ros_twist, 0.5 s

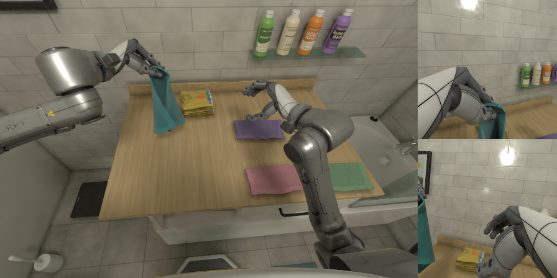R 554 -141 1204, 45 55 -70, 85 -5 52, 59, tips 12 13 134, 25 88 135, 7 88 135, -11 89 131. L 634 126 1282, 28 -65 -71, -93 -1 -36, 0, tips 16 -39 136, 26 -53 135, 6 -53 136, -11 -51 132. Base. Head -5 52. Camera 130 26 1590, 61 -7 -79, -8 -100 2

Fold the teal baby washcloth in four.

right_twist: {linear: {x: 0.000, y: 0.000, z: 0.000}, angular: {x: 0.00, y: 0.00, z: 0.00}}
right_gripper: {position: 0.059}
right_thumb: {thumb_x: 0.000, thumb_y: 0.000, thumb_z: 0.000}
right_index: {index_x: 0.000, index_y: 0.000, index_z: 0.000}
right_middle: {middle_x: 0.000, middle_y: 0.000, middle_z: 0.000}
right_ring: {ring_x: 0.000, ring_y: 0.000, ring_z: 0.000}
left_twist: {linear: {x: 0.000, y: 0.000, z: 0.000}, angular: {x: 0.00, y: 0.00, z: 0.00}}
left_gripper: {position: 0.000}
left_thumb: {thumb_x: 0.000, thumb_y: 0.000, thumb_z: 0.000}
left_index: {index_x: 0.000, index_y: 0.000, index_z: 0.000}
left_middle: {middle_x: 0.000, middle_y: 0.000, middle_z: 0.000}
left_ring: {ring_x: 0.000, ring_y: 0.000, ring_z: 0.000}
cmd_vel: {linear: {x: 0.000, y: 0.000}, angular: {z: 0.000}}
head: {pan: 0.00, tilt: 0.00}
